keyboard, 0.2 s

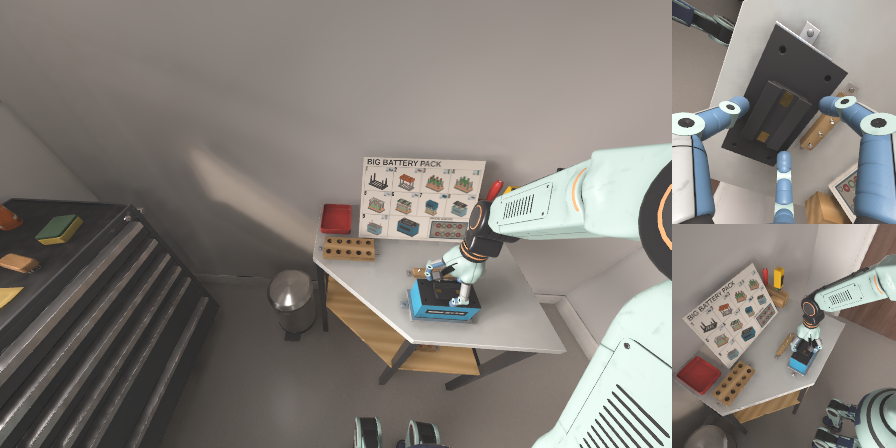R 308 566 308, -1 100 0, 7 0 100, 80, tips 0 -48 147, 42 24 146, -41 24 146. Base. Camera 681, 0 72 69, 100 0 0

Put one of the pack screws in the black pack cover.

> r17 z15 thumb 0 -4 0 index 3 2 0 middle -3 2 0
